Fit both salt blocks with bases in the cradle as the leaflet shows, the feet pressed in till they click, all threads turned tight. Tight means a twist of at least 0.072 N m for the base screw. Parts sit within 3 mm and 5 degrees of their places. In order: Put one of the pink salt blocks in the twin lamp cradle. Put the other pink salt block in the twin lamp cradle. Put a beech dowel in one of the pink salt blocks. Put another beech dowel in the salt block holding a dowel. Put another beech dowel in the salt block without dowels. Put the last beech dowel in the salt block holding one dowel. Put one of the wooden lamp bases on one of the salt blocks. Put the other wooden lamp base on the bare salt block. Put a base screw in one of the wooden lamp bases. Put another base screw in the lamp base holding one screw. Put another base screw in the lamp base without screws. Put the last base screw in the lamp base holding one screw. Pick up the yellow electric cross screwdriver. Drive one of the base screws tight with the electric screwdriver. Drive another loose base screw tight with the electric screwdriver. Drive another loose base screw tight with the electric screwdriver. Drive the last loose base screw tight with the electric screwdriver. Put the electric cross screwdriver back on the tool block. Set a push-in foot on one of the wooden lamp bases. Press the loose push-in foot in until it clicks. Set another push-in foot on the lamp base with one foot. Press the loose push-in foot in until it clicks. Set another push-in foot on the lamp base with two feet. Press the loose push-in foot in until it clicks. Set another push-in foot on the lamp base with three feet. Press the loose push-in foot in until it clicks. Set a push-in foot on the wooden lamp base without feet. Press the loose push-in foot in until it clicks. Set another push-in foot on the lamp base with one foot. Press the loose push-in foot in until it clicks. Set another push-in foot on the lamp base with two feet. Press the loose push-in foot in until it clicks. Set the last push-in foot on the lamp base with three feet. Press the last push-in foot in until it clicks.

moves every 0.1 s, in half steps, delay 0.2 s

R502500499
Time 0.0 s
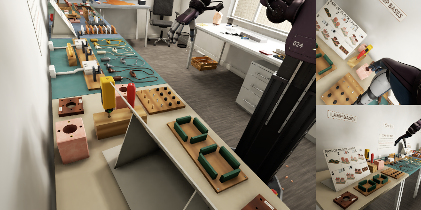C534 R529552438500600500418500443081t513490603i518589604m503590605r489590602l476588586e579468496

hold
Ri501500500r500491501l500498501
Rm501500500r500464495l502480506
Ri502500500m502500500r502447472l505455497
Rr502458456l506449473
Rr502482464l503469461
Rl502491469
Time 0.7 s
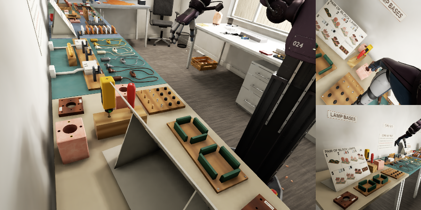C534 R529552438500600500418500443081t513490603i519589604m504590605r489551595l479564591e579468496

Rl500500489
Rr500500496l501500496
Rr500500498
R501496502500502500500r500500498l500501498
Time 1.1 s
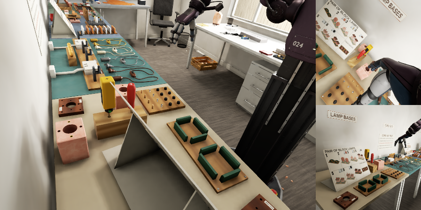C534 R529552438500600500418500443081t513489603i520589604m505590605r491533559l482532552e579468496

R497494511499504502500
R493490521499506502500
R494488529497510503500e515508531
R491486536497512503500e520514540
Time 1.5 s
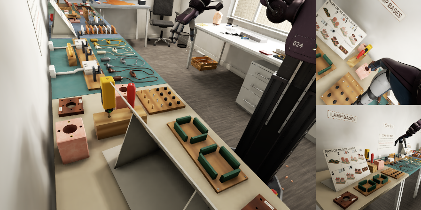C534 R528551438500600500417500444081t513489603i520589604m505590605r492533556l482533550e579468496

R492486544495514504500e521522546
R491488550494516502500e526522549
R493490550494516502500e527526553
R497494549492516500500e528536554
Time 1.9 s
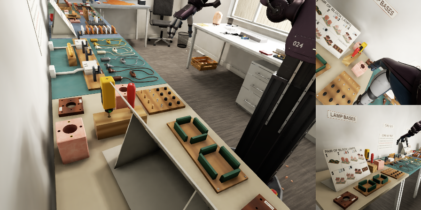C534 R526549446498600497413496451081t513489603i520589604m505590605r492533556l482533550e583470504

R500500546491516498500e528542556
R504508543489514497500e526552555
R507514533488512495500e521560552
R510520520487510491500e516568548
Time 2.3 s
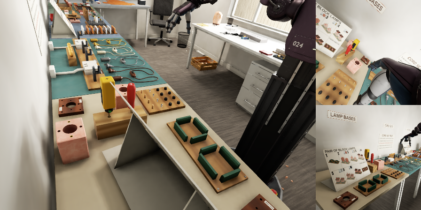C534 R525548456497600491408494461081t513489603i520589604m505590605r492533556l482533550e589477514

R514526504487506489500e510572541
R516528489487500489500e500578531
R516528475487494489500e494578524
R518526460487490489500e485578513
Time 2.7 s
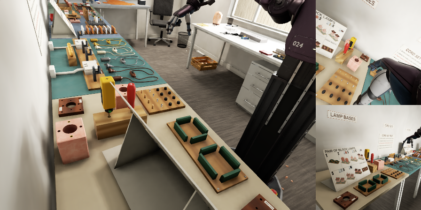C534 R527551461501598482405495468081t513489603i520589604m505590605r492533556l482533550e592490524

R520522445489484491500e476576503
R521516434492480492500e466566489
R522510425494476493500e460556482
R523502421496472495500e455544473
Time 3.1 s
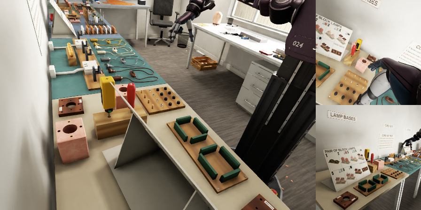C534 R531557454509596473407498462081t513489603i520589604m505590605r492533556l482533550e590506527

R525494418499470498500e453534466
R524488423502468501500e452524462
R525482426505466505500
R525476433508468508500
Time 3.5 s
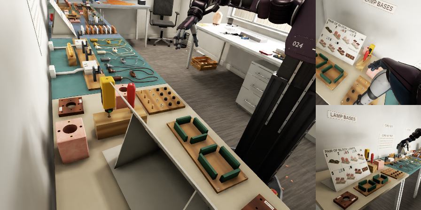C534 R535557439518595473416500446081t513489603i520589604m505590605r492533556l482533550e581515522

R525474441511470509500
R521472450513472511500
R520470459514472513500e464488460
R517470466516476514500
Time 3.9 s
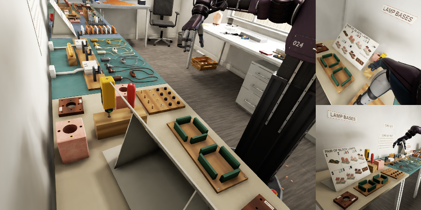C534 R540553426518597482430500429081t513489603i520589604m505590605r492533556l482533550e571519513

R514470475516480514500
R512474482516482512500
R509476487514484513500
R507478490514488513500
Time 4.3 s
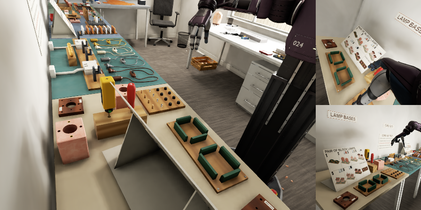C534 R542548419512599496443503418081t513489603i520589604m505590605r492533556l482533550e565518505

R506480492512492511500
R505484495508494508500
R503488497505494505500
R502492499505496503500
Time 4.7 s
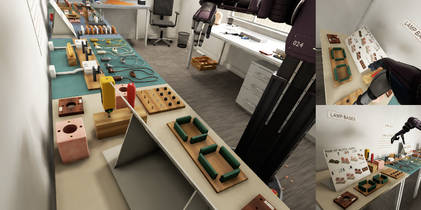C534 R543543418503600506450507414081t513489603i520589604m505590605r492533556l482533550e561516500

hold
hold
hold
hold
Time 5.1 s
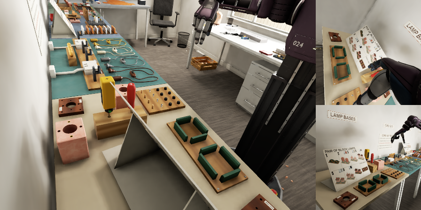C534 R543542418501600509452508413081t513489603i520589604m505590605r492533556l482533550e560515498

hold
R503500497
hold
R504498499
R504498499
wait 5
B504499500
B511496500
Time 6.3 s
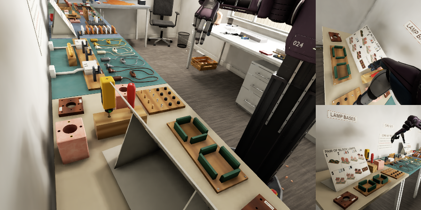C534 R544542418501600509452508413081t513489603i520589604m505590605r492533556l482533550e560515498

B521493501
R495504497500500500500 B530490501
B539488502
R496502495 B547485502
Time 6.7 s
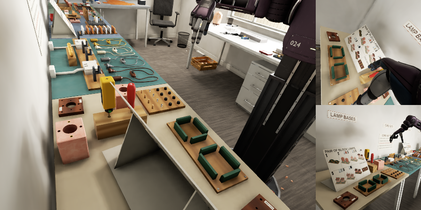C534 R538541416500600509452508412081t513489603i520589604m505590605r492533556l482533550e556515497

B553483502
B557482502
B562480502
B564479502
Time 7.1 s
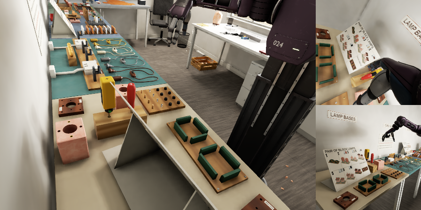C534 R517542408500600509453508412081t513489603i520589604m505590605r492533556l482533550e536516490

B565479502
R499500498 B564480503
B563480503
B559481502
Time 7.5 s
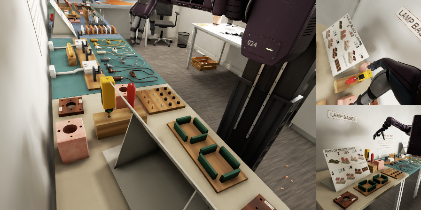C534 R488542399500600509453508412081t513489603i520589604m505590605r492533556l482533550e508515481

B554483502
B548485502
B540487501
B533489501
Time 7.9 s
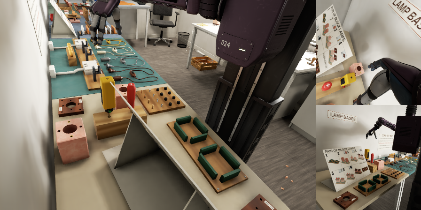C534 R463542390501600509454508412081t513489603i520589604m505590605r492533556l482533550e481515471

B523493501
B514496500
hold
hold
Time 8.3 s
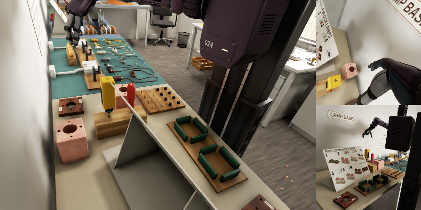C534 R450542385501600509454508411081t513489603i520589604m505590605r492533556l482533550e467515466

hold
hold
hold
R498516480502494499500t500508501i500490501m500492500
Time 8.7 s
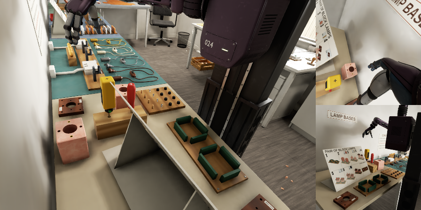C534 R451542385500600509454508411081t513489603i520589604m505590605r492533556l482533550e466515466

R497532459502486499500t500512501i500485501m500488500
R496546441504476499500t500514501i500487500m500488500
R494554435506470500500t500512500i500489500m500488500e477492448
R494558435508466500500t500510500i500495500m500489500e478490446
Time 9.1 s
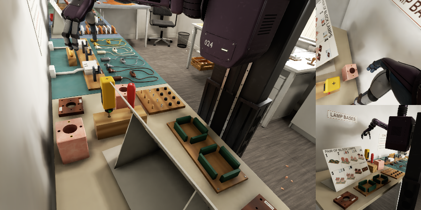C534 R450546380500599510460509409067t513499605i520577605m505580605r492533556l482533550e464517463

R493554440506464500500t500506500i500495500m500495500
R495552445506464498500t500501500i500499500
R496550449506464498500t500508499i500495499m500497499r500501498l500500499
R497550451506464498500t500499500i500499500m500499500r500500499l501500500
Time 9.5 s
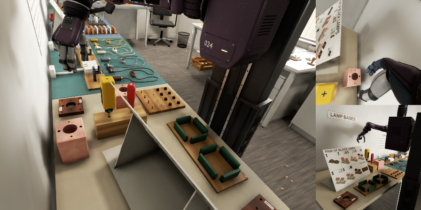C534 R448557368498599515483515403047t513510605i520569605m505570605r492533556l482533550e460517451

R497552453506464500500t500508499i500496500m500495499r500500499l500500499
R498554455506464500500t500498500i500501500m500500501r500500501l500500501
R498554455506464500500
R498560457506466500500i500502500m500501500
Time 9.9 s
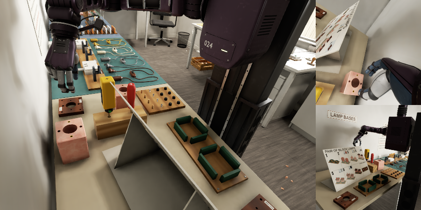C534 R446568359495598519508519402039t513514604i520565605m505566605r492534555l482533549e457522439

R498566457506466500500
R499576461506466500500
R499580467506468498500
R500570479504478499500
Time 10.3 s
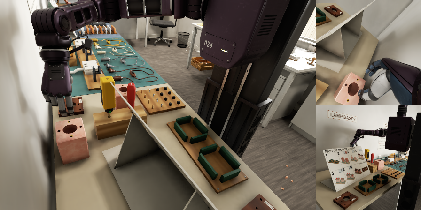C534 R445581350491597522531524408043t513511604i520567605m505567605r492534556l482533550e458528426

R502554491502488501500
R504530499501494502500
hold
hold
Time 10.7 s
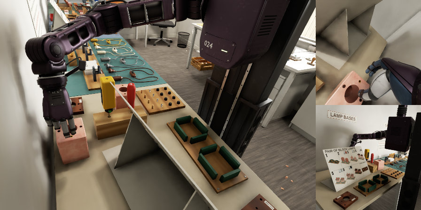C534 R445594346489597524544526414043t513511604i520567605m505567605r492534556l482533550e460535416

hold
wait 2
R502496499
hold
R502498499
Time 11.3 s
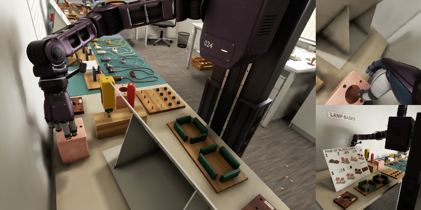C534 R445594346489597523544526414043t513511604i520567605m505567605r492534556l482533550e460536416

hold
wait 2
R502522499e503504497
R502544499500502500500
R504556499
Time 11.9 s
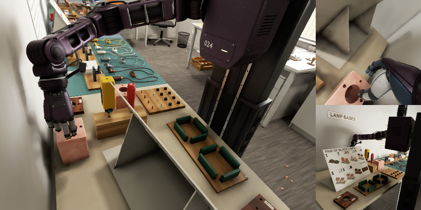C534 R445594346488597523544526414043t513511604i520567605m505567605r492534556l482533550e460536416

R504554499
R504548499
R502542499
R502526499
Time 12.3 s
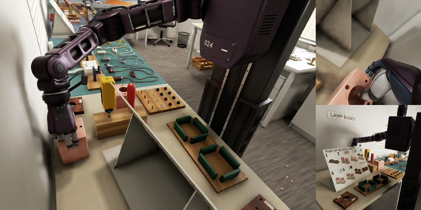C534 R445605346489597523544526414043t513511604i520567605m505567605r492534556l482533550e462540414

hold
hold
hold
Rt500505500i500495500m500496500
hold
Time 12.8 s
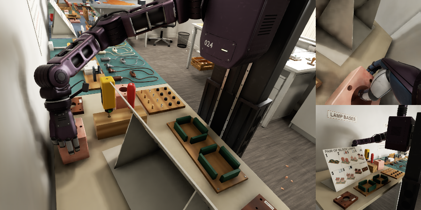C534 R445610346489597523544526414043t513511604i520567605m505567605r492534556l482533550e463543413

Rt500505500i500495500m500496500
Rt500504500i500495500m500496500
Rt500504500i500496500m500496500
Ri500496500m500496500
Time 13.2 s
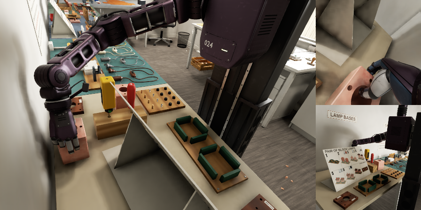C534 R445610346489597523544526414034t513516604i520562605m505563605r492534556l482533550e463543413

Rt500504500i500496500m500496500
Rt500504500i500501500m500496500
Rt499500500i500499500m501500500
Rt501513497i499493498m500495498r500500498l501500499
Rt502526491i498486496m499488495l501500498
Rt504534485i498482494m499483493r500500497
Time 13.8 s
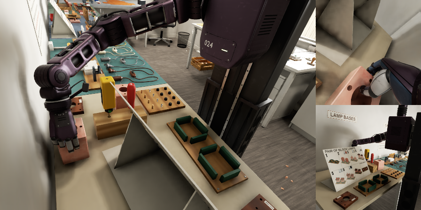C534 R445610346489597523544526414027t513520605i520559605m506559605r492534556l482533550e463543413

R502492499l500500498
R502480499t504533485i498482494m499483493r500500498l500500498
R504462499r500500498
R504442499i498481494r500500498l501500498
